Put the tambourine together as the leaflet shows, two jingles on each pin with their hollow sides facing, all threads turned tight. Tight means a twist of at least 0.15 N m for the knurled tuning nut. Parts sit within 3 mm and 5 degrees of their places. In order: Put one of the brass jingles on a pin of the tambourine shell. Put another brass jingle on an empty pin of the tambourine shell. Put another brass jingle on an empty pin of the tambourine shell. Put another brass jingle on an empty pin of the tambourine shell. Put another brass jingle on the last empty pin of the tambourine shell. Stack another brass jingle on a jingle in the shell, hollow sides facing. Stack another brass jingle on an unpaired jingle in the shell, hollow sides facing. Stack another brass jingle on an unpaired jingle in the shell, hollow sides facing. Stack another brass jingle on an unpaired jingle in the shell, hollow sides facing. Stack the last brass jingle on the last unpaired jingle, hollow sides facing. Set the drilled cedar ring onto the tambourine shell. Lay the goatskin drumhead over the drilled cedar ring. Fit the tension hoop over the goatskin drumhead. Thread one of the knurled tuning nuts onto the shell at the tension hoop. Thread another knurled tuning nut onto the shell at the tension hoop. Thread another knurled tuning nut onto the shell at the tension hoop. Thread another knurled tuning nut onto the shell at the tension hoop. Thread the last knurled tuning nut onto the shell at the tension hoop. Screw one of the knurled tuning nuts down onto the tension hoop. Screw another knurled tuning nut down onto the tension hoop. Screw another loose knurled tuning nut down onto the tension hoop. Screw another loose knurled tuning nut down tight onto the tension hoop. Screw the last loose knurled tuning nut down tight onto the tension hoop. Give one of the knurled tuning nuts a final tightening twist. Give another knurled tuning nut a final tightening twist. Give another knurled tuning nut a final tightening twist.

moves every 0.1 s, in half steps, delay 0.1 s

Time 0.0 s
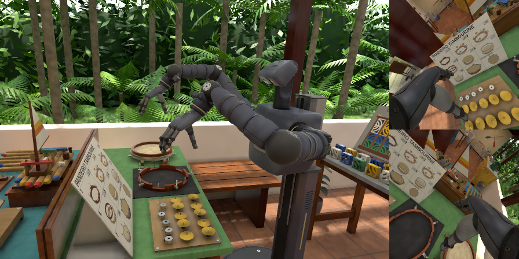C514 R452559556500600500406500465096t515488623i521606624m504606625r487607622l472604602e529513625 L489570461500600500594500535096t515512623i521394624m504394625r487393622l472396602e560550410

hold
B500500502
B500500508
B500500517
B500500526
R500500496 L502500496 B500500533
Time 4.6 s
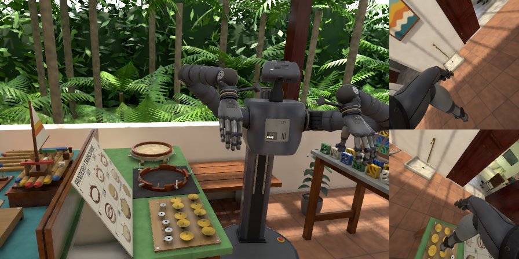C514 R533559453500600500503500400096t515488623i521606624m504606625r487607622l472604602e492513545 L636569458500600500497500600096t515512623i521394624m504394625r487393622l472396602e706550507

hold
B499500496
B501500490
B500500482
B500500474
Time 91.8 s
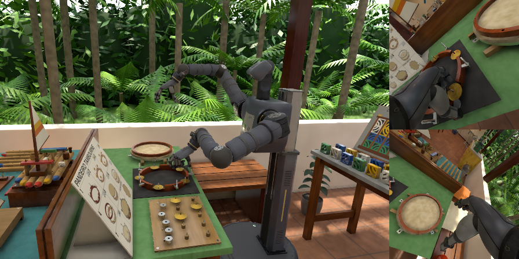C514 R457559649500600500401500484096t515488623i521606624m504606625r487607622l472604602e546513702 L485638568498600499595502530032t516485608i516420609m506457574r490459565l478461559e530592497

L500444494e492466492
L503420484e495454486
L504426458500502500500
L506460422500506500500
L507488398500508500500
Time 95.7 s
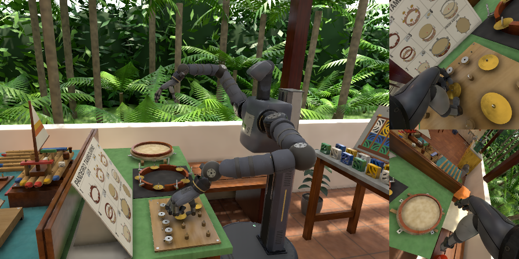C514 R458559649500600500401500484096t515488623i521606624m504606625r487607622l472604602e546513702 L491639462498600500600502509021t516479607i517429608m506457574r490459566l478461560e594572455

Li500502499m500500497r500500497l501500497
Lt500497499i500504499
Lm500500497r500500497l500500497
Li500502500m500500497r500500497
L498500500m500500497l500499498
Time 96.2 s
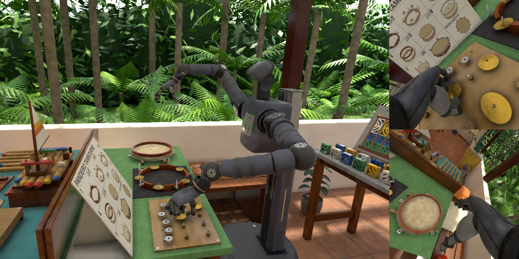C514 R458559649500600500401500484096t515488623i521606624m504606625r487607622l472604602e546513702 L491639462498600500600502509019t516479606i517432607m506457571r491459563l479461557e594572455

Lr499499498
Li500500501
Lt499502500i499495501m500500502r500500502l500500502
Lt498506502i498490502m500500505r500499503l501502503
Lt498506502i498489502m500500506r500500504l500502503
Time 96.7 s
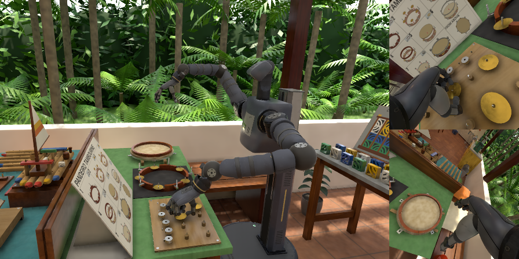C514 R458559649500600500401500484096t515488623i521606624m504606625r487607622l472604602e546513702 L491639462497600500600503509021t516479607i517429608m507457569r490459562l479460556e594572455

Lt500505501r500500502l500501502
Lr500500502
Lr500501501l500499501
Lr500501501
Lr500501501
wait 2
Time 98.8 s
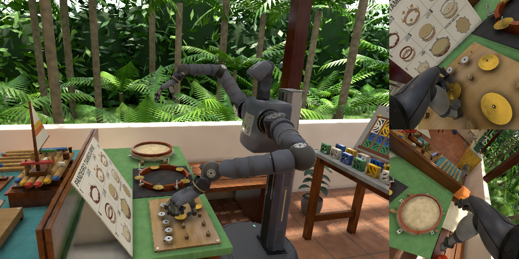C514 R457559649500600500401500484096t515488623i521606624m504606625r487607622l472604602e546513702 L491640462498600500600502509027t516483607i516425608m506457574r490460566l478461559e594573455

Lt501496500i501503500
Lt499500500i500501500
Lt499499500i500503499m500500498r500500498l501500499
Lm500500497r500500497l501500497
Lt500498500i500504499m500500497r500500497
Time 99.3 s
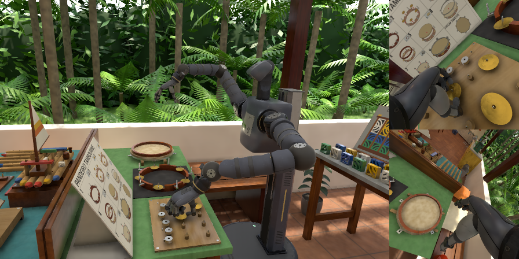C514 R457559649500600500401500484096t515488623i521606624m504606625r487607622l472604602e546513702 L491640462498600500600502509023t516481607i517429608m507457573r490460564l479461558e594573455

Lm500500497r500500497l500500498
Lm500500497l500499498
Lm500500497r500499498
L500494498
L500484498
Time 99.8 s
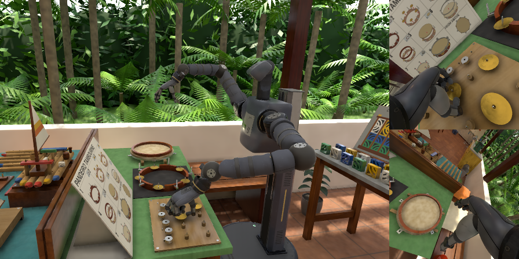C514 R458559649500600500401500484096t515488623i521606624m504606625r487607622l472604602e546513702 L491640462498600500600502509023t516480607i517429608m507456568r490460561l479460555e594573455

L500464500
L500440500
L491426512
L476426533m500499499r500499499l500500499
L459444558
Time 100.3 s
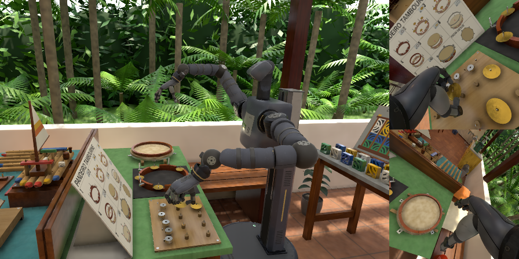C514 R458559649500600500401500484096t515488623i521606624m504606625r487607622l472604602e546513702 L490626464497600500600503509023t516480607i517429608m507456568r490459561l479460555e595571455

L444474576
L438494587
L438500589e415512518
L438500589e417508522
L436500589
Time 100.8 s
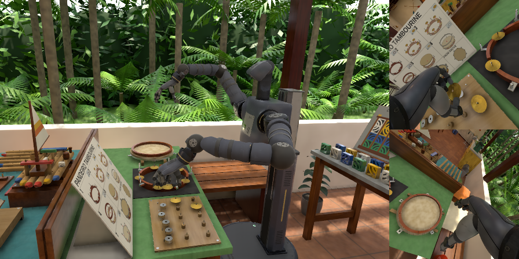C514 R457559649500600500401500484096t515488623i521606624m504606625r487607622l472604602e546513702 L475621486498600500600502509023t516480607i517429608m507456567r490458560l478460554e577573458

L436500589
L436500589
L438500587
L438500587e419504552
L438500589e421500558
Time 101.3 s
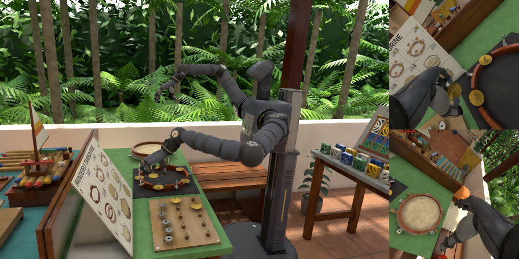C514 R457559649500600500401500484096t515488623i521606624m504606625r487607622l472604602e546513702 L457621510498600500600502509023t516480607i517429608m507456567r490458560l478460554e554577468

L438498589e425502565
L438502587e429504571
L440508585e434506575
L453522570e451510564
L470544543e472518543
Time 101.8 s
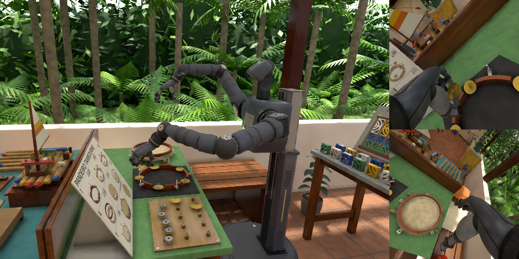C514 R457559649500600500401500484096t515488623i521606624m504606625r487607622l472604602e546513702 L440622534498600500600502509023t516480607i517429608m507456567r490458560l478460554e533577487

L485552519
L496544506
L500526500
L502512498
hold
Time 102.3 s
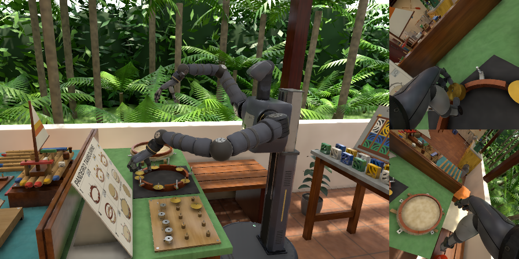C514 R457559649500600500401500484096t515488623i521606624m504606625r487607622l472604602e546513702 L437633538498600500600502509023t516480607i517429608m507456567r490458560l478460554e529582494

hold
L500500500
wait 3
L498500502
L496500504
L496500504
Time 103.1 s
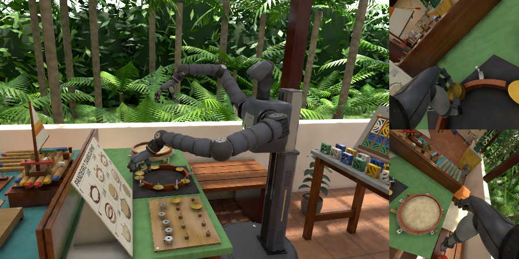C514 R457559649500600500401500484096t515488623i521606624m504606625r487607622l472604602e546513702 L437633538498600500600502509023t516480607i517429608m507456567r490458560l478460554e529582494

L498502502
L498504502
L500508500
L500510500
L500510500
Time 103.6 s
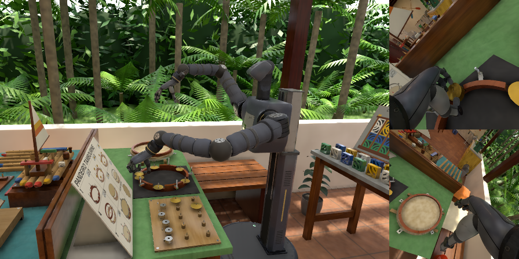C514 R457559649500600500401500484096t515488623i521606624m504606625r487607622l472604602e546513702 L437634539498600500600502509023t516480607i517429608m507456567r490458560l478460554e529583495

L500510500
L502512500
L502512500
L500510500
L500508500
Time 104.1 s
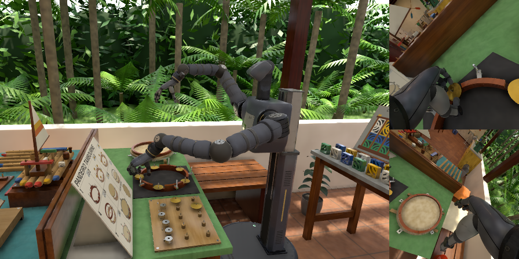C514 R457559649500600500401500484096t515488623i521606624m504606625r487607622l472604602e546513702 L437637539498600500600502509023t516480607i517429608m507456567r490458560l478460554e529585495

hold
hold
L500498500
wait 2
Lt500498499i500502500
Lt500499500i500501500
Lt500501500i500499500
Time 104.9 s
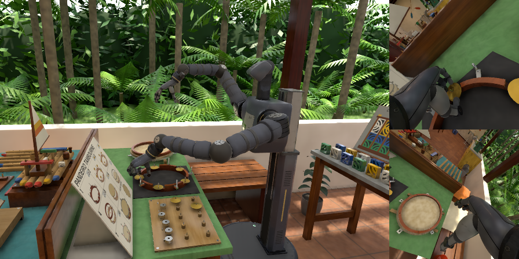C514 R457559649500600500401500484096t515488623i521606624m504606625r487607622l472604602e546513702 L437638539498600500600502509023t516480607i517429608m507456567r490458560l478460554e529585495

Lt500503500i500498499
Lt498504500i500496499
Lt499506502i499493501m500500501r500500501l500500501
Lt500503501m500501504r500500502l500501502
Lm500501505r499500503l501502503
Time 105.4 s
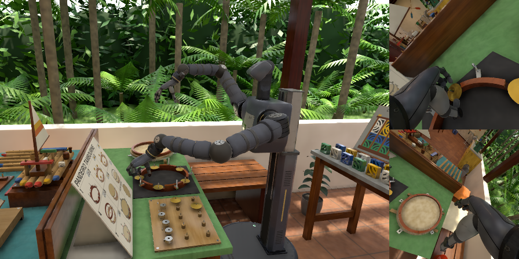C514 R457559649500600500401500484096t515488623i521606624m504606625r487607622l472604602e546513702 L437638539498600500600502509030t515485608i516424608m507456567r490458560l478460554e529585495

Lm500500505r499500503l501501503
Lr500500502l500500502
L500496500m500500502r500500502l500500502
L500480500
L502460498r500501501
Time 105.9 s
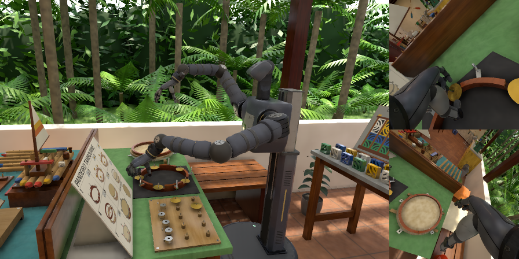C514 R457559649500600500401500484096t515488623i521606624m504606625r487607622l472604602e546513702 L437637539498600500600502509032t516486608i516421609m507456574r490459564l479461559e529584495

L506434494r500501501l500500501
L517420487e509460474
L542438464e530464447
L569472443r500500501
L581494432
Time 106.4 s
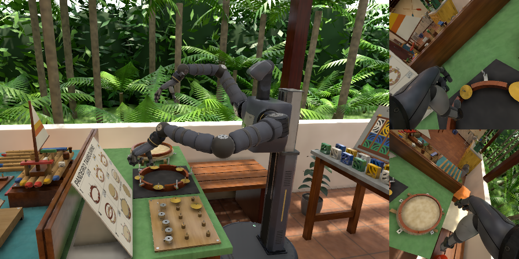C514 R457560649500600500401500484096t515488623i521606624m504606625r487607622l472604602e546513702 L441622535497600499600503509032t516486608i516421609m507456574r490460565l478461560e532577489

L583502432
L583506432
L583506432
L583504432
L583504432
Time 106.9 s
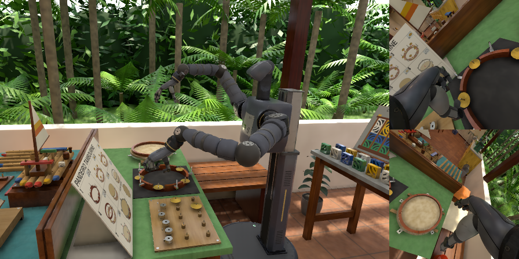C514 R457559649500600500401500484096t515488623i521606624m504606625r487607622l472604602e546513702 L463622516497600499600503509032t516486608i516421609m507456574r490460566l478461560e553577469

L581504432e600482453
L581506432e602480461
L581504432e604478469
L583504434
L581502434
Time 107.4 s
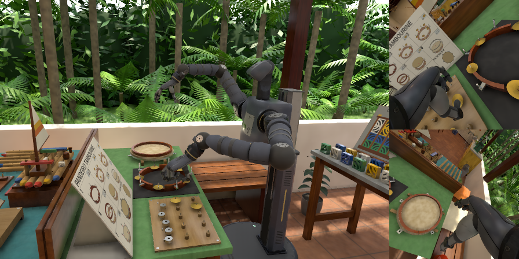C514 R457559649500600500401500484096t515488623i521606624m504606625r487607622l472604602e546513702 L486623498497600500600503509032t516486608i516421609m507456574r490460566l478461560e581573457

L579506434
L567524443
L550544458
L527558477
L508560492
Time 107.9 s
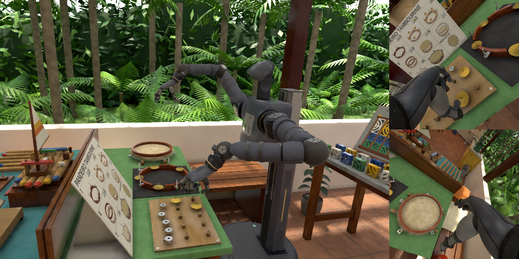C514 R458559649500600500401500484096t515488623i521606624m504606625r487607622l472604602e546513702 L505628482497600500600503509032t516486608i516421609m507456574r490460566l478461560e605568455

L500550500
L500534500
L500516502
L500506502
L500502500
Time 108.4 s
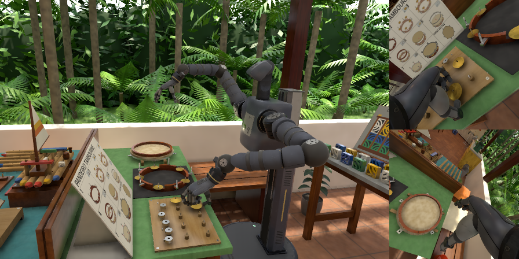C514 R457559649500600500401500484096t515488623i521606624m504606625r487607622l472604602e546513702 L506639481498600500600502509032t516486608i516421609m507456574r490460566l478461560e604569455

hold
hold
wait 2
Lt501491498i501505499
Lt502490498
Lt501497498
